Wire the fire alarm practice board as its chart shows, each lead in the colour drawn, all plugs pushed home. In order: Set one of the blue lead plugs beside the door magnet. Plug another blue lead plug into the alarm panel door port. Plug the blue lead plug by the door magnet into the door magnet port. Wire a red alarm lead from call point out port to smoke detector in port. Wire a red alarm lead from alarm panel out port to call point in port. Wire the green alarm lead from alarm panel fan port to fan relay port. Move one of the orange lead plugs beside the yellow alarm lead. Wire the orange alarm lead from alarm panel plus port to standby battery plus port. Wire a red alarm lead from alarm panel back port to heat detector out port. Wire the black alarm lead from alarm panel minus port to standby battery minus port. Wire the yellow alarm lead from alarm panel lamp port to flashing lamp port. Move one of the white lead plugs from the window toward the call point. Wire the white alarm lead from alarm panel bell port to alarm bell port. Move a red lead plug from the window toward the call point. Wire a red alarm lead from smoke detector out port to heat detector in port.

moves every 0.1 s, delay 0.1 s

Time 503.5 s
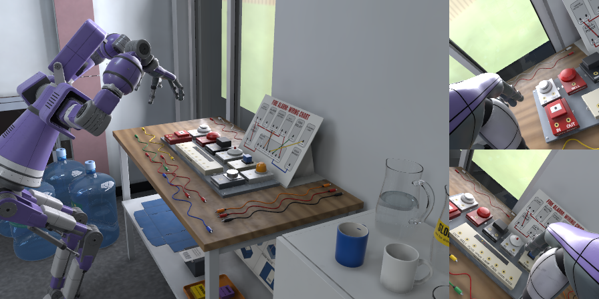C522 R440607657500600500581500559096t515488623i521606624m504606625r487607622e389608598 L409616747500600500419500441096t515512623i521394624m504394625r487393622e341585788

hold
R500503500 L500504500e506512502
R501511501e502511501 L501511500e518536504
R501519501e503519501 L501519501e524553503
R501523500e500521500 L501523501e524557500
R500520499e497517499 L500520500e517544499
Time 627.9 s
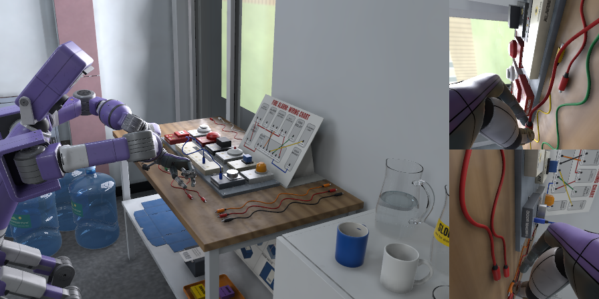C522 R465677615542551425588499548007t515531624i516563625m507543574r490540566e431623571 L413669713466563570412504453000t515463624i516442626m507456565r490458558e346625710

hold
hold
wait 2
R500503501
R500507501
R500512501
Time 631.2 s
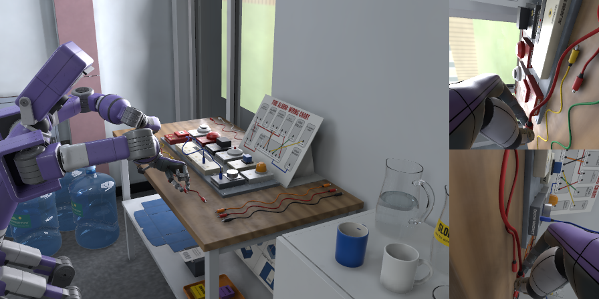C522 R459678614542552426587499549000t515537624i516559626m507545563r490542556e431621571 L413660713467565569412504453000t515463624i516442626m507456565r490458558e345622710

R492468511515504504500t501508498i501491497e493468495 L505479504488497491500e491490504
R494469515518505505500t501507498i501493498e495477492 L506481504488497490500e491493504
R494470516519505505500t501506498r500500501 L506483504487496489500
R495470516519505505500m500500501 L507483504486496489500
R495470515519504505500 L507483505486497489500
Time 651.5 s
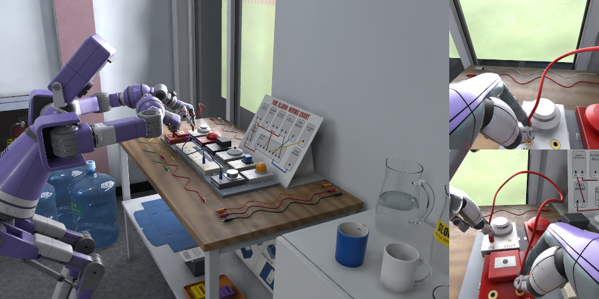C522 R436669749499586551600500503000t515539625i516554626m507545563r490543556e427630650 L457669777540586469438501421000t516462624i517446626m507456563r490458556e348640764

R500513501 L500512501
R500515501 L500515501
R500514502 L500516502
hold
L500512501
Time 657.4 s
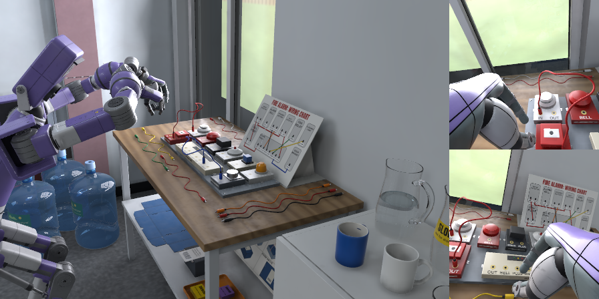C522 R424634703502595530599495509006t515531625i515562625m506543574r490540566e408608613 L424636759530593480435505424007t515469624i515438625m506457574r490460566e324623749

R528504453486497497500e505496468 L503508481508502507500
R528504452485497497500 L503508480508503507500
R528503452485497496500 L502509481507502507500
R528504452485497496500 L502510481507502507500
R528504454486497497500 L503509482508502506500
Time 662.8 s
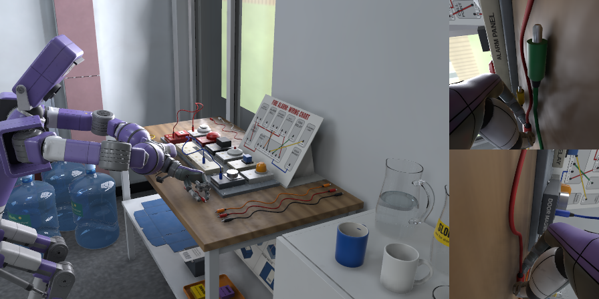C522 R477687609540550423589500546006t514531625i515562626m506543574r490540566e412631571 L429687707460550577411500454005t515467624i516439625m506457574r490460566e366645700

Lm500500497r500500497
Rt501505500i501495500 Lt501494499i501507498m500500497r500500497
Rt501504500 Lt501493498i501508497m500500497r500500497
Ri501494500 Lm500500497r500499497
Rt500504500i501493499 Lt501492498i501509498m500500497r500499497
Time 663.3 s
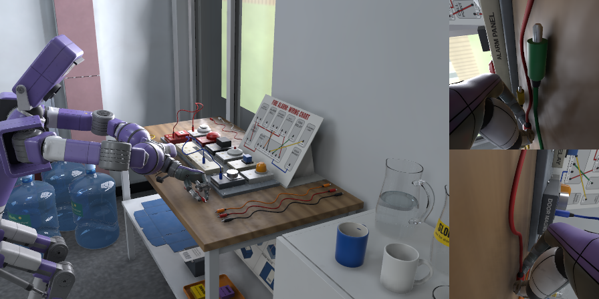C522 R478687610540550423589500546003t515534624i515561626m506543574r490540566e412631571 L429687707460550577411500454000t515464623i516441624m506456569r490460560e366645700

Rt500502500 Lm500500497
Rt500503499i501493498r500500499 Lm500500497r500499498
Rt501508497i502490496m500500497r500500497
Rt501511496i502487495 Lm500499498r500499499
Rm500500497r500500497
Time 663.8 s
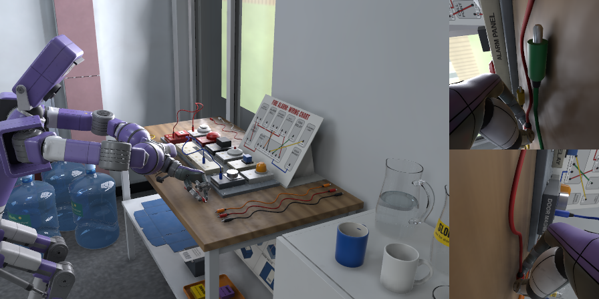C522 R478687610540550423589499546000t515535624i516558626m506543573r490540565e412631571 L429687707460550577411500454000t515464624i516442625m506456564r490458556e366645700

Rm500500497r500500497
Rm500500497r500500497
Rm500500497r500500497
hold
R500499500t502515495i503483494m500500497r500501497 L500499500t502487496i502513495r500499500
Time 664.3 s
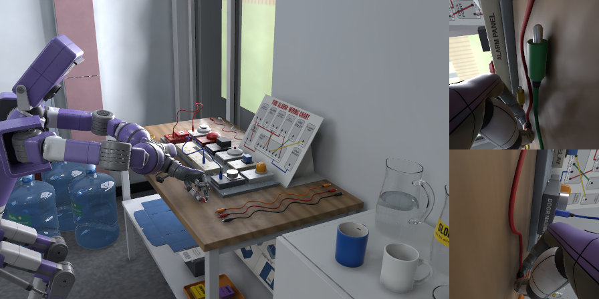C522 R478687610540550423589499546000t515536624i516558626m507544569r490541561e412631571 L429687707460550577411500454000t515464624i516442625m506455563r490458556e366645700

R500493500t502517494i503481493m500500497 L500493500t502485495i503515494
R500483500501500500500t502515495i503484494m500500497r500501498 L500483501t502486496
R500472501503500500500t502510497i502490497m500500497r500501498 L500472502498499498500t501492498i501509497
R499465502506501501500t501508498i501492498m500501498 L500466504495499496500t501494498i500506498
R499463504510502502500i501492497r500501499e496483491 L499463507492498493500t501493498
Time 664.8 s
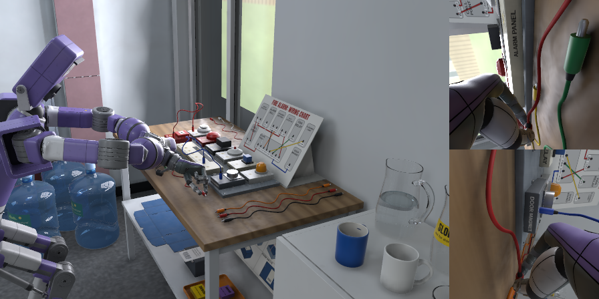C522 R477678610540552425589499546000t515536624i516557626m507544564r490542556e411628569 L429678707461553575412501453000t515464624i516442625m506455563r490457556e366642702

R499464505514503504500e496483492 L499465511489497490500t501492498i501507498
R499465507517504505500e495486490 L499466513486496489500t501490497i501509497
R499467506519505505500e496489491 L499466514485496488500t502488496i502511496
R499467506519505504500e494489492 L499467514485496487500t502487495i503514495e487480524
R499468506519504504500e494489493 L499468514485496487500t501489496i502512496e485475524
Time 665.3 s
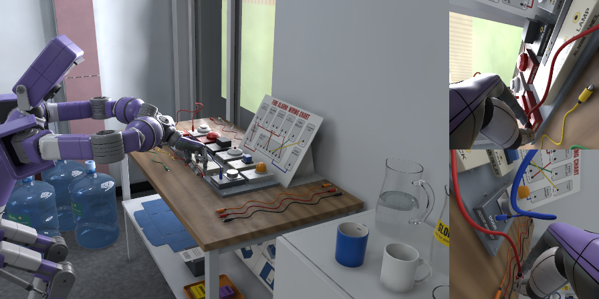C522 R476661613531575441592493539001t515535624i516557626m507545563r490543555e409620564 L428660713469575559415506447000t515463624i516442625m507455563r490457556e362632714

R499468506519504505500 L498468514485496488500t501494498i501507498e485474522
R499468506519504505500 L498468514485496488500e485480520
R499468506519504505500 L499468514485496487500e486488518
R499469505519504505500 L499468514485496487500e486492517
R499470506519504505500 L498470514485496488500e487493515
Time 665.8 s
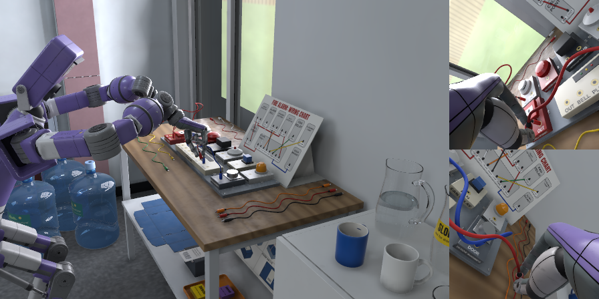C522 R475644618520593469595489529001t515535624i516557626m507545563r490543555e406615561 L428644719486593533421510439000t515464624i516442625m506455563r490457556e354622725

R498473511518504504500 L498473515486496489500
R495478520516504504500 L498478517488497489500
R492486531513503503500 L498486519490497490500
R490492543511502502500 L499492521491497492500
R488497551510502502500 L499497522492498493500
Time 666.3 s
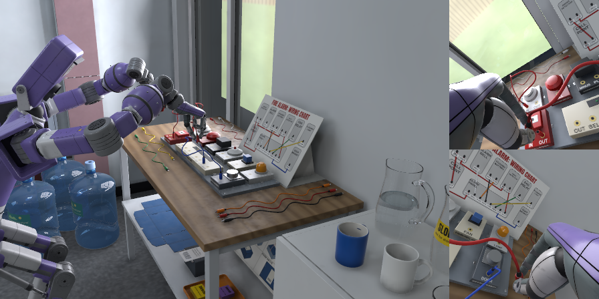C522 R472633630512599497598489519001t515535624i516557625m507545563r490543555e407612563 L428633727504599510428510432000t515464624i516442625m506455563r490457556e347620733

R487499553510502503500e508495530 L499499522492499494500
R485499555510502503500t502511496i502491497e507493533 L499499522492498493500
R485498555510502502500t502513495i502489496e506496533 L499498522492498493500
R486498554510502502500t502514495i502487495e505498534 L498499522493498494500
R486498555510502502500t502515494i502485494e503498535 L498499522493498494500
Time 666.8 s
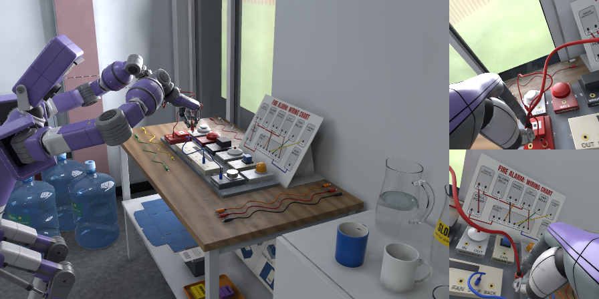C522 R465632659507599514599491514000t516536624i516557626m507545563r490543555e411610579 L428631738516599496431508428000t515464624i516442625m506455563r490457556e341624740

R486499554510502502500t502517494i503483494e502498537 L499500522492498493500
R486500555510502502500t502518493i503482493e500499538 L499499523492498493500
R487499554510502502500 L499498522493498493500
R486499554510502502500 L499499522493498493500
R486498553510502502500 L499499522493498494500
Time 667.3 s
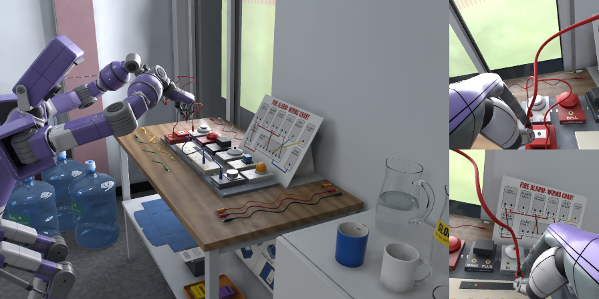C522 R457631689504595531599493508000t516537624i516557626m507545563r490543555e411609600 L428631750528594483434506425000t515464624i516442625m506455563r490457556e335627744

R486499555510502502500 L498499522492498494500
R487501553509502502500e488501540 L498501521492498494500
R488505548508502502500e487502537 L499505519493498494500
R490513538507502501500e491509528 L500514515495499495500
R493527526505501501500e497516514 L500527510497499496500
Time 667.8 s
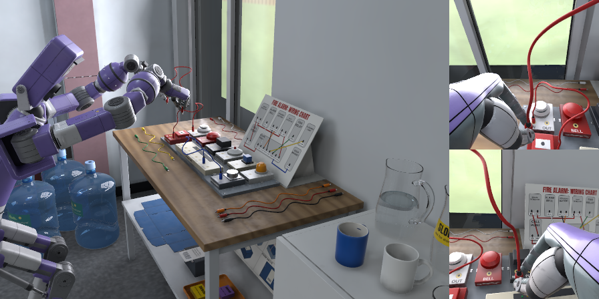C522 R450632717501589546600497504000t516537624i516557626m507545563r490543555e406610622 L428632760539588472438503422000t515464624i516442625m506455563r490457556e330630747

R497538514503500500500t502515495i503485494 L500538506
R499547505502500500500t501509497i502490497 L500547502
R500548501t500507498i501492498 L500547501499500500500
R500545499t501508498e506521496 L500545500
R500536500i501491497e503515498 L500535500
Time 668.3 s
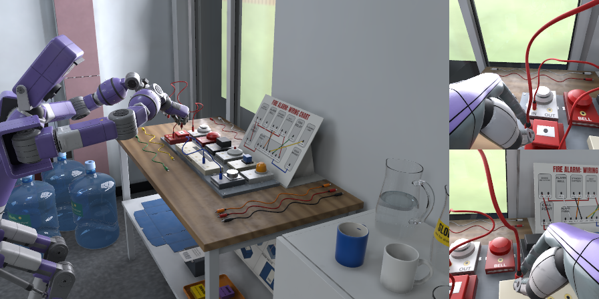C522 R449651723501587550600497503000t516536624i516557626m507545563r490543555e407622625 L428651762541586470438502421000t515464624i516442625m506455563r490457556e324643749

R500523499 L499524499
R500512499 L500512499
hold
L500501500
hold
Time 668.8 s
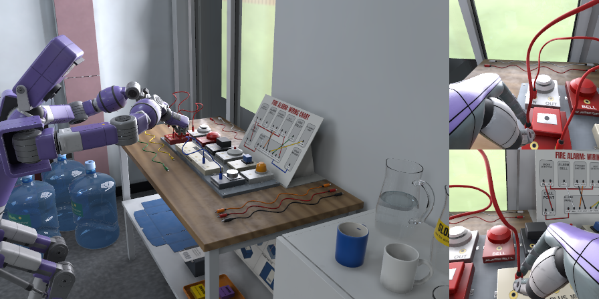C522 R449663723501587550600497503000t515536624i516557626m507545563r490543555e408627623 L428663762541586470438502421000t515464624i516442625m506455563r490457556e322648749

hold
R500502501501500499500 L501502500500500501500
R500505502502500497500 L503505499
R500509503503500496500 L504508497500500502500
R500511504504500496500 L504511496500500503500
R499513504503500497500 L504512497
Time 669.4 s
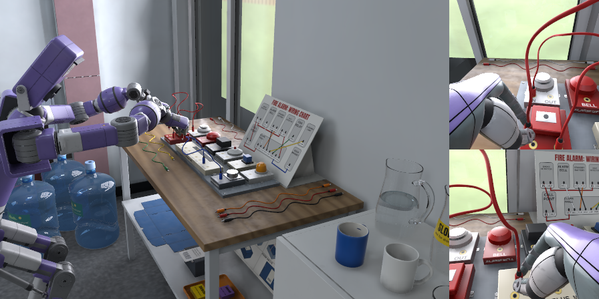C522 R449664723503586551600495503000t516536624i516557626m507545563r490543555e408629623 L428664762540587470438502421000t515464624i516442625m506455563r490457556e323649748

R499513503502500499500 L503513498
R499511502 L502511499
R500509501 L501508499
R500506500 L500506500
R500505500 L499505500
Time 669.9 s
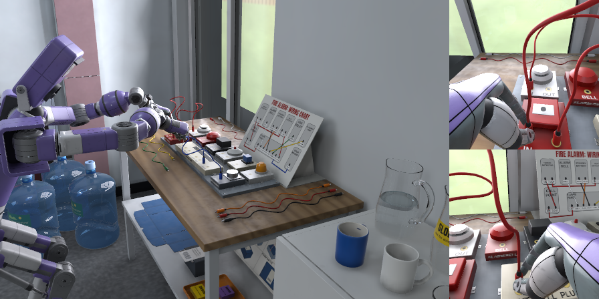C522 R449671725506583555600491503000t516536624i516557626m507545563r490543555e408633623 L430670761538587470438500421000t515464624i516442625m506455563r490457556e324651747

R500504500 L500504500
R500505500 L500505500
R500506500t500510497 L500506500t502491497i501510496
R501507500t500513496i502489496e500499502 L500507500t501489497i501512496
R501507500t500514495i502487495 L500508500t502487496i502513495
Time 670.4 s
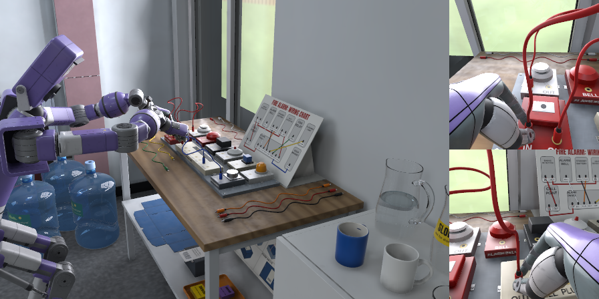C522 R449672725506583555600491503000t516536624i516557626m507545563r490543555e408634623 L430672761539587470438501421000t516464624i516442625m506455563r490457556e323652747

R500508501t501516494i503485494 L500508500t501485495i502514495
R500508501t500517493i503483493 L500508500t501483494i503516494
Rt500518493i503480492 Lt501482493i503517493
R501505500 L501506500
R501504500 L501504500
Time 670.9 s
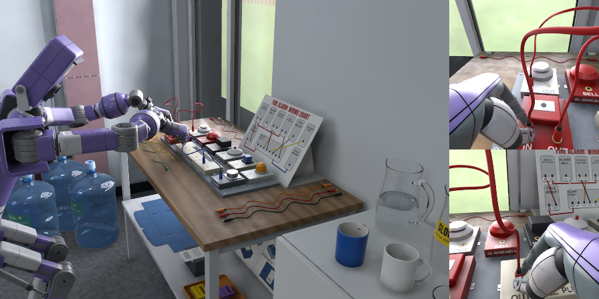C522 R449673725506583555600491503000t517538623i516557626m507545563r490543555e408634623 L430673761539587470438501421000t517463624i517443625m506455563r490457556e323652747

hold
R500504501
hold
hold
hold
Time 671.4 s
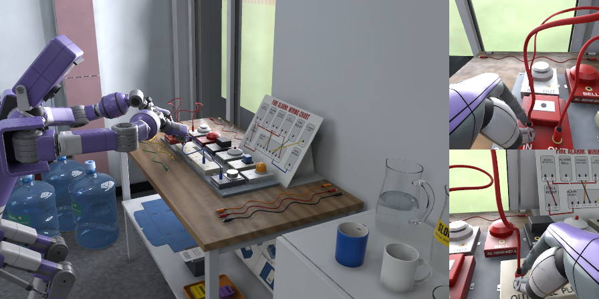C522 R449673725506583555600491503000t516538624i516557626m507545563r490543555e408634623 L430673761539587470438501421000t517463624i517443625m506455563r490457556e323652747

hold
hold
Rt500517493 Lt500483494
R500502501t500508497i502491497 L500502500t500492497i501508497
R500501500500500500500t500499500i500501500 L500501500500500500500t501500500i500499500
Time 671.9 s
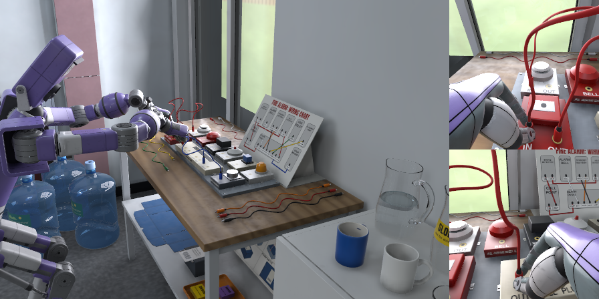C522 R449673725506583555600491503000t516538623i516557626m507545563r490543555e408634623 L430673761539587470438501421000t517463624i517443625m506455563r490457556e323652747

R500500500 L500501500t500501500
Rt500499500i499501500 Lt500501500i500499500
R500500501499500500500t500498500i500502500 Lt500501500i500499500
R500500501499500501500t500497500i500503500
R500500501498500503500
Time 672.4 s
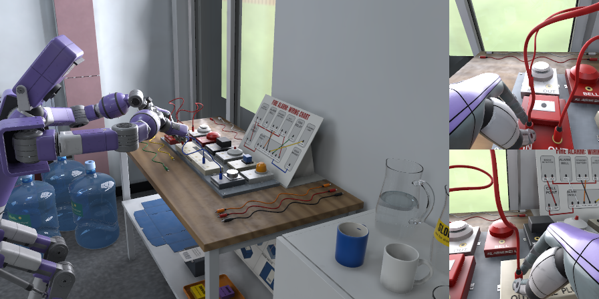C522 R449673725506583555600491503002t516535624i516560626m507545563r490543555e408634623 L430673761539587470438501421003t517466624i517440625m506455563r490457556e323652747

R501500500498500504500t500499500m500500502r500499502 L501500500499500500500
R501499501497500504500t499500500m500500504r500499505
R502499501497500504500t499499500m500499504r500497506 L500500500
R501499501498500503500m500497505r500498506
R500500500499500502500m500498505r500499505 L500501501
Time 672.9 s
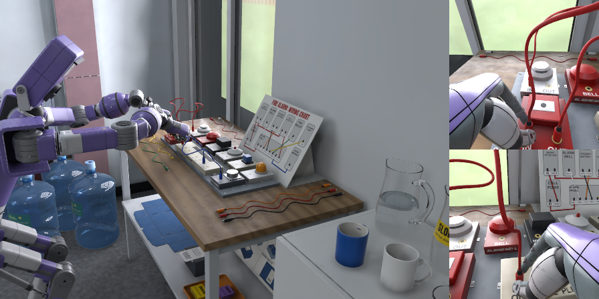C522 R449673725501586551600497503006t516533624i516563626m507544566r490542559e407633626 L430673761539587469438500421003t517466624i517440625m506455563r490457556e323652747

Ri500500499
Rr500500502 Li500501500
Rt500500501m499500502
hold
Rm500501502
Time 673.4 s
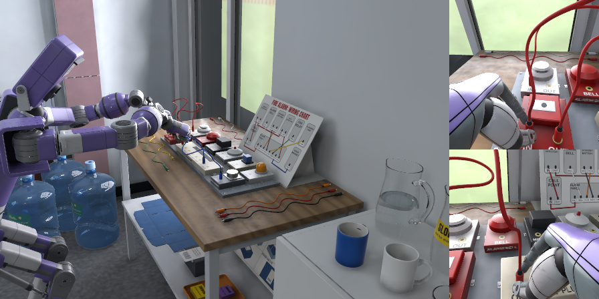C522 R449673725499586550600500503005t515532624i516562625m507542571r490540565e407632626 L430673761539587470438500421003t517466624i517440625m506455563r490457556e323652747

hold
Rm500501501
hold
R501498500 L500498499499500499500
R501495501 L501494499
R501492502 L502490499
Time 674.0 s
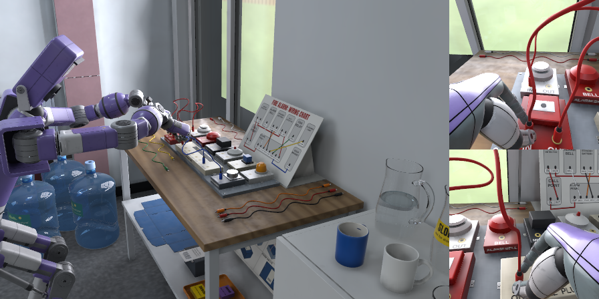C522 R449673725499586550600500503006t515532625i516563625m506543574r490540566e407632626 L430673761539586469438500421003t517466624i517440625m506455563r490457556e323653747

R501491502 L503489499
R502493501 L502492499
R501497501 L501496500t499501500i499499500m500500502r500502504
Lt499502500i499498500m500501507r500503506
Lm500501505r500503507
